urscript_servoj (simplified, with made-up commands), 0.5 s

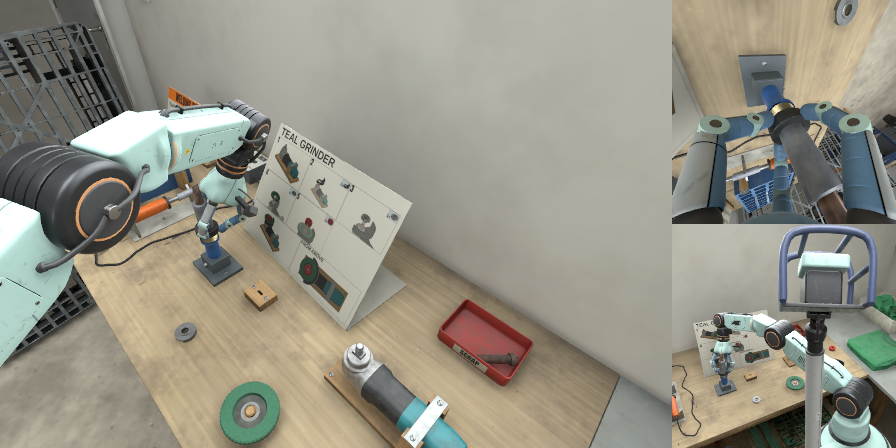R joints -25 58 42 16 87 -129, 506 345 130, -37 20 -91, -80 42 42, 40, tips 0 -21 142, 28 13 146, -30 12 145. Torso joints 249. Base. Camera 277 -270 664, 54 53 -66, 71 -70 1
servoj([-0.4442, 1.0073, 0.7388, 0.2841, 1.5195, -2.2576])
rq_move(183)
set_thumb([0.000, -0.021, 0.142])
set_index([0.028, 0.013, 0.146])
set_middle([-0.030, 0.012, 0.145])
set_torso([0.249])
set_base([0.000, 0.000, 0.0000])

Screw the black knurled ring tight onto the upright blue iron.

servoj([-0.4067, 0.7987, 1.1578, 0.4109, 1.1467, -1.9297])
rq_move(213)
set_thumb([0.000, -0.004, 0.133])
set_index([-0.010, -0.004, 0.122])
set_middle([0.008, -0.005, 0.122])
